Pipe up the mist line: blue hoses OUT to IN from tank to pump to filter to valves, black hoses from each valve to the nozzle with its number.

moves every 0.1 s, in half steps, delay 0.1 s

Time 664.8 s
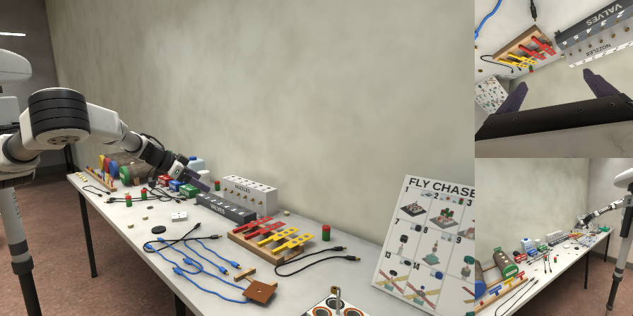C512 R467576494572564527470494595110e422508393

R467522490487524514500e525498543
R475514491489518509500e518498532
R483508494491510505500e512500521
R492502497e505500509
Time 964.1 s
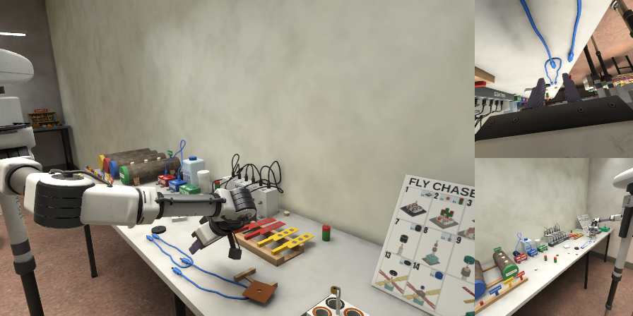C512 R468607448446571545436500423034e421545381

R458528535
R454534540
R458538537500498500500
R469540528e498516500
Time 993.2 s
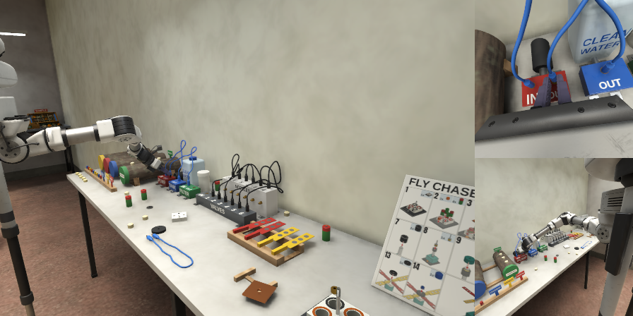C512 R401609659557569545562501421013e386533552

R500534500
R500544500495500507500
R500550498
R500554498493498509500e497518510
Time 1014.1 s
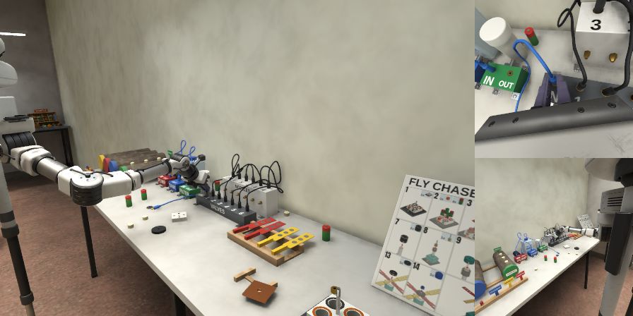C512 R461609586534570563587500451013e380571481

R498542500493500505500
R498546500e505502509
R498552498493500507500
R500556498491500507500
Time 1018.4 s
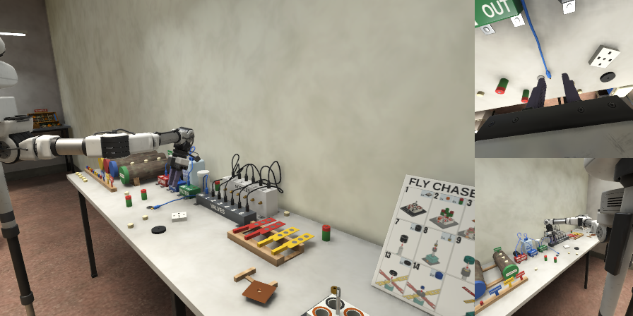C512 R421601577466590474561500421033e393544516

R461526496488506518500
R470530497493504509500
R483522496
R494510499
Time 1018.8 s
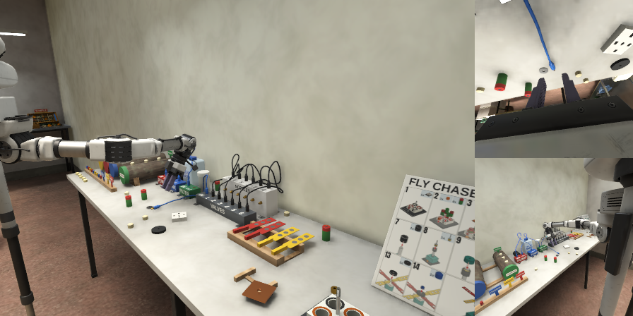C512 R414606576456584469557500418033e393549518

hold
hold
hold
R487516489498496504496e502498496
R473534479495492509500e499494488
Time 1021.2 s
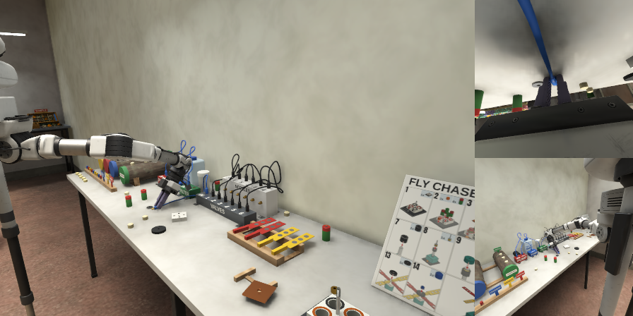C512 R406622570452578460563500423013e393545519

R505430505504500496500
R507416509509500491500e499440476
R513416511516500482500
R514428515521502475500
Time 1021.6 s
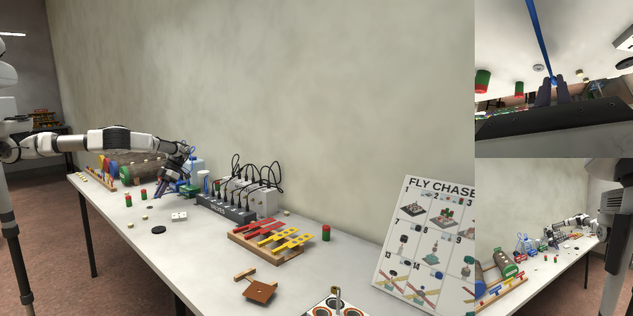C512 R407607572457583465563500423013e393535514

R516442516523502471500
R516450516525502471500
R520456520525500469500e489458457
R525462525525500469500e488460463
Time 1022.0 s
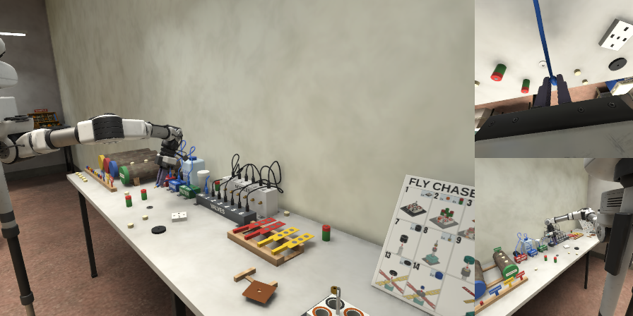C512 R411596575476595480563500422013e391525504

R528468531525500471500e489468471
R530474533525500471500
R532478533525500469500
R534482534525500469500
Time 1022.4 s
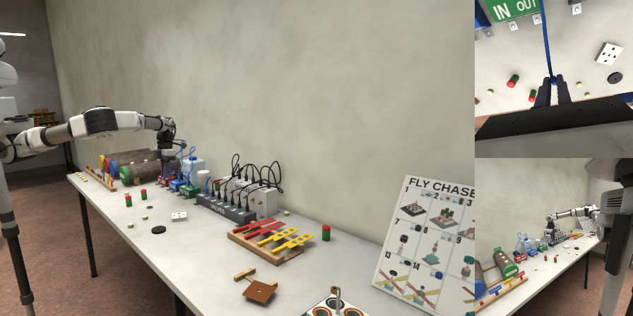C512 R417590582496600497563500422013e389520499

R534488536525500469500
R535492538525502469500
R535492538525502469500e494494481
R534494536525500469500e496498486
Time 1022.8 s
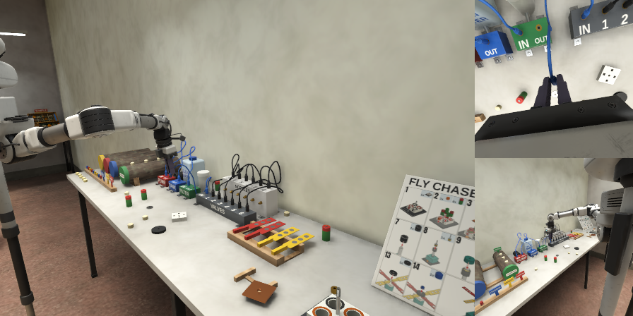C512 R424588589518598513562500421013e388520495

R534494536525500469500e496502486
R535498538525500469500e499510488
R537500538525500469500e501516490
R536506536525500469500e503520494
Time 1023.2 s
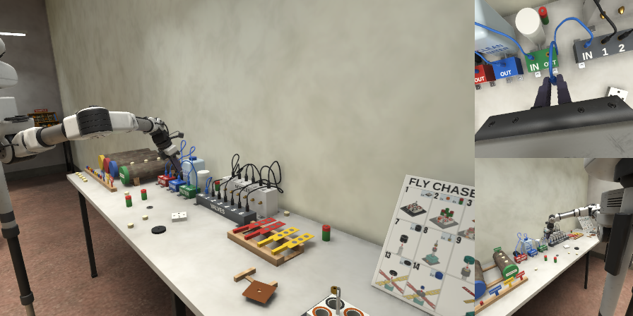C512 R431588597538588529562500421013e388521493

R536514536525500469500
R536524536525500471500
R537542538521500475500
R538554536516500478500e512566517
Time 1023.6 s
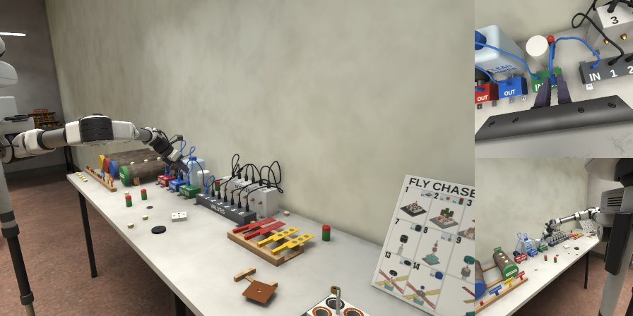C512 R438592604553573542562501421013e389530492

R531556529509500487500
R524544517
R513526509
hold
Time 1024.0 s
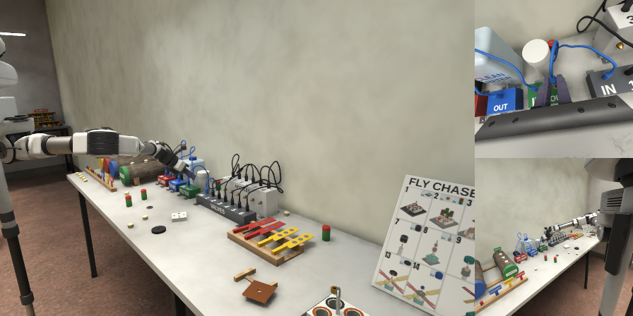C512 R443602608557568545562500421013e391539496

hold
hold
hold
hold
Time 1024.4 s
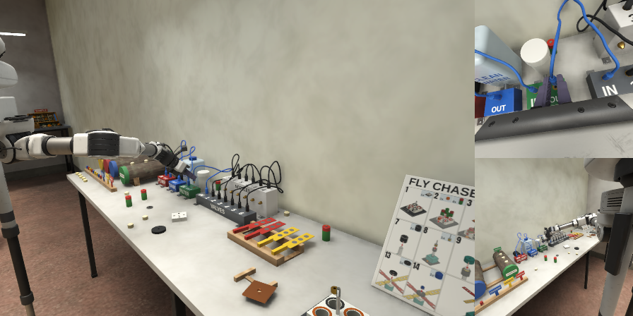C512 R443602608557568545562500421013e391539496

hold
R498512502
R497522506502500500500
R497526506
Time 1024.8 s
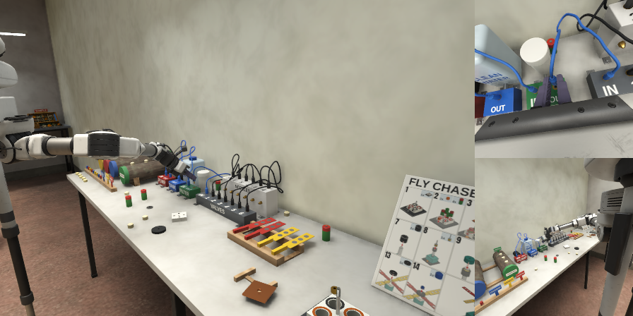C512 R443604609557568545562500421013e391541497

R498522502
R498514500
R500512500
R500510500e500502502
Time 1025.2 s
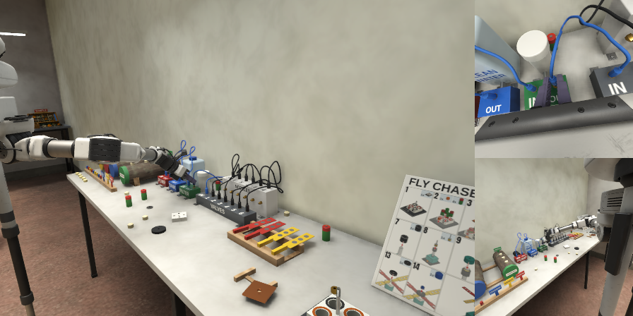C512 R443607609557568546562501421013e391544497

R500512500e500502502
R500510500e500504502
R500512500e500506502
R500512500
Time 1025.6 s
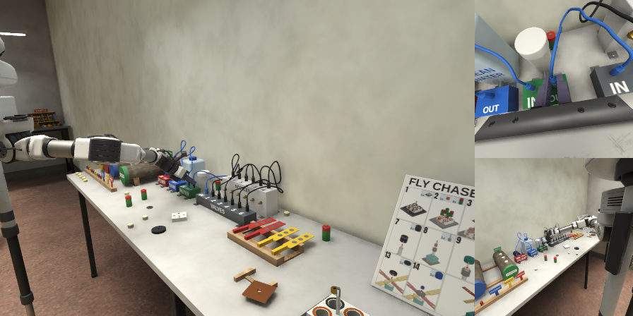C512 R443608609558567546562501421013e391544497

hold
R500510500498500502500
hold
hold
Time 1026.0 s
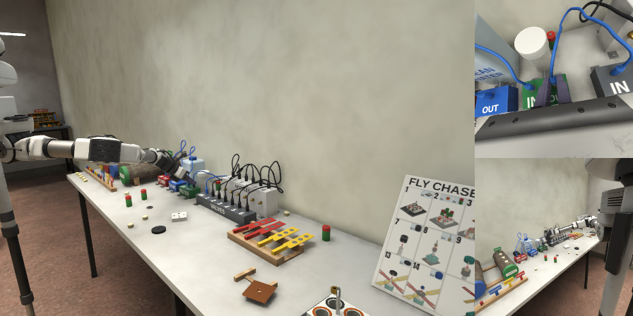C512 R443609609558568546562500421013e391544497

R500522500498500502500
R500534500496500504500
R500542500495500507500
R500548500
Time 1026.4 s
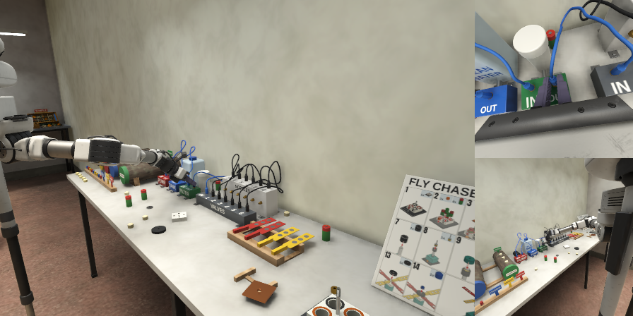C512 R443610609558568546562500422013e391545498

R500554500493500509500
R500558500
hold
hold
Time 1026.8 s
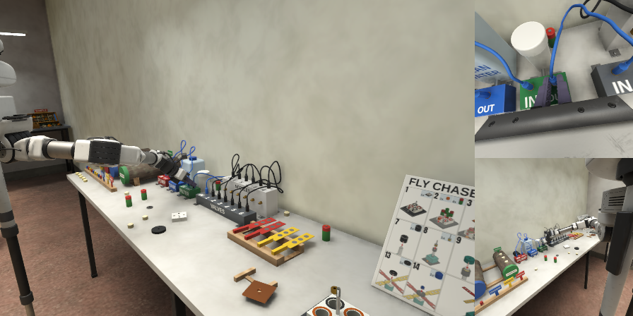C512 R443611609558568546562500422013e391546498

R500534500495502509500
R500518500497502506500e500494502
R500508500498500504500e502490502
R500500500500500502500e500488502
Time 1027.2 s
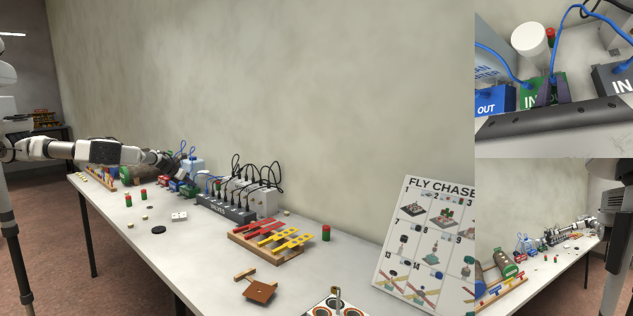C512 R443611609558568545562500421013e391546498

R500498502e500496500
Re500494500
hold
hold
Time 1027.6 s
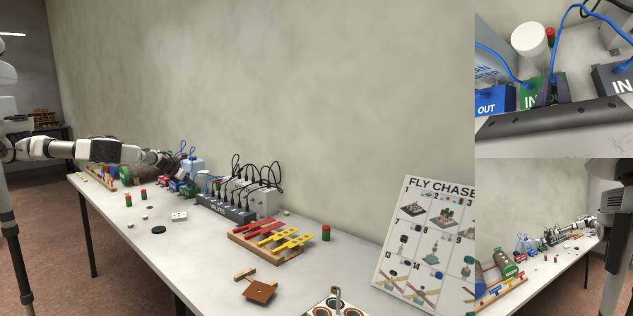C512 R443611609557568545562500421013e391545498

hold
R500498500500500500515
R500500500
hold
R500502500
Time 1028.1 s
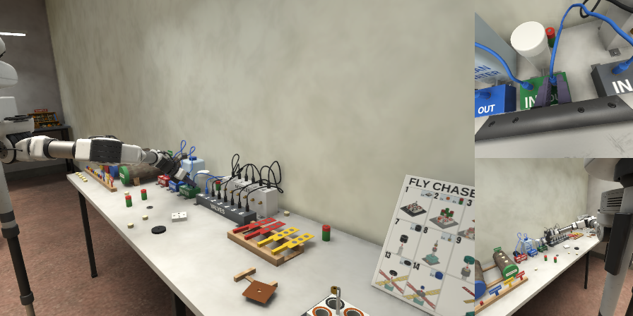C512 R443611609557568545562500421021e391545498

R500502500
R500498498500500500532
R491486491
R478472482498500500500
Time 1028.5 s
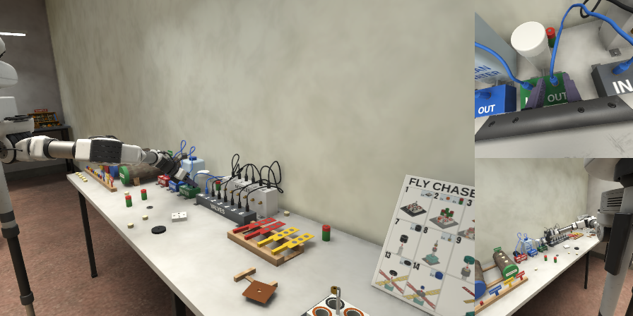C512 R443610609557568545562500421049e391544497

R465456474496500502500
R456442467495500507500e490440469
R455434463488500516500
R457430463483500524500
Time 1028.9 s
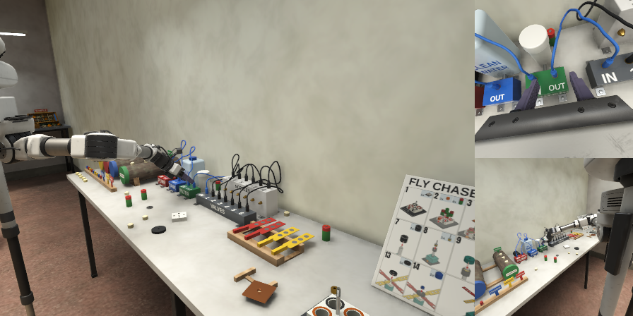C512 R435601603555571543562500421060e389533491

R458426469479500529500
R460426470477500529500
R463426472477500529500e485428506
R462426470477500529500
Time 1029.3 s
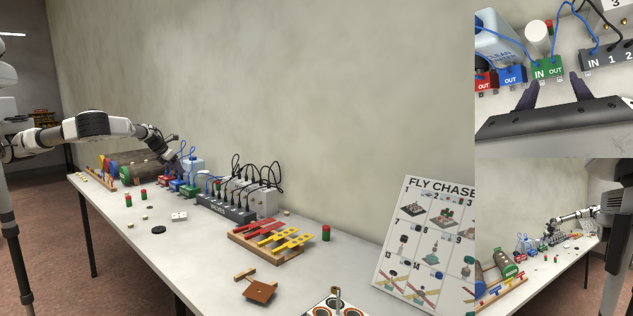C512 R427586597541586532562500421060e386518491

R460424470477500529500
R463426472477500529500e499486510
R465430474483500524500e501494508
R467438476486500520500
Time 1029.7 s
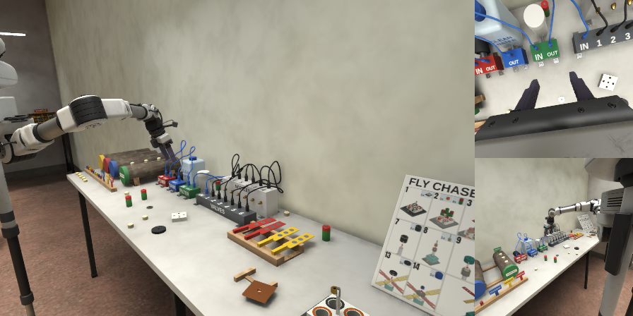C512 R419571591524595518562500421060e385512492

R476452481491500511500
R482468488e498500496
R493486493
R498496498
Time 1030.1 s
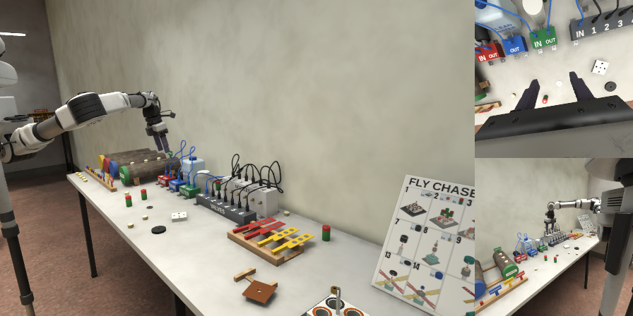C512 R415563587517598513562500422060e384511491

hold
hold
hold
hold
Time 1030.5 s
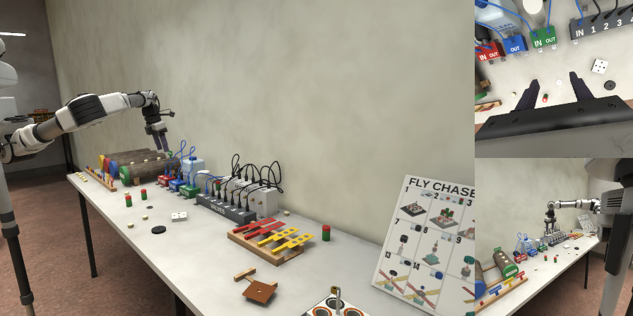C512 R415562587517598513562500421060e384511491

hold
hold
hold
hold
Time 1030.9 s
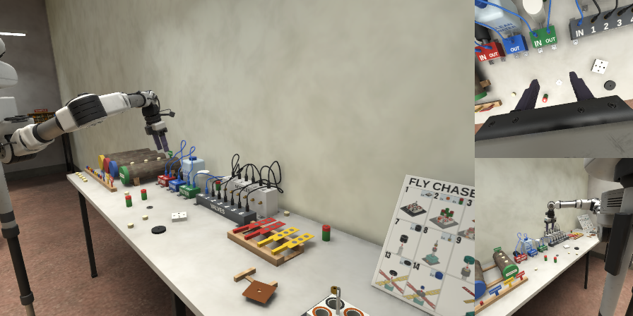C512 R415562587517598513562500421060e384511491

hold
hold
hold
hold
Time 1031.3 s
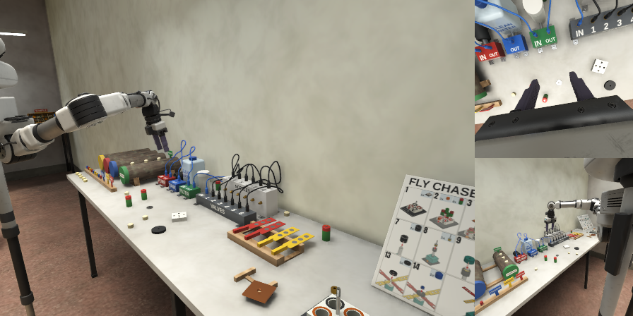C512 R415562587517598513562500421060e384511491

done
